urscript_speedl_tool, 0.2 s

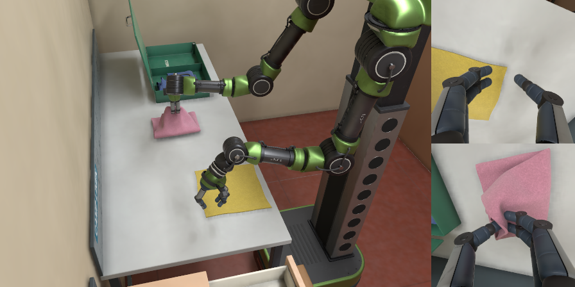R -181 1053 1491, -5 97 24, 19 24 -95, 0, tips 0 -6 141, 12 9 144, -12 9 144. L -7 1065 931, -5 100 -2, -92 -5 -40, 37, tips 0 28 146, 12 -27 147, -12 -27 147. Base. Camera 1953, 0 65 76, 100 -1 0

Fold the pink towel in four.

speedl(in_tool([0.000, 0.000, 0.000, 0.00, 0.00, 0.00]), a=5) # right
rq_move(255) # right
set_thumb([0.000, 0.000, 0.000]) # right
set_index([0.000, 0.000, 0.000]) # right
set_middle([0.000, 0.000, 0.000]) # right
speedl(in_tool([0.000, 0.000, 0.000, 0.00, 0.00, 0.00]), a=5) # left
rq_move(180) # left
set_thumb([0.000, 0.000, 0.000]) # left
set_index([0.000, 0.000, 0.000]) # left
set_middle([0.000, 0.000, 0.000]) # left
set_base([0.000, 0.000, 0.00])
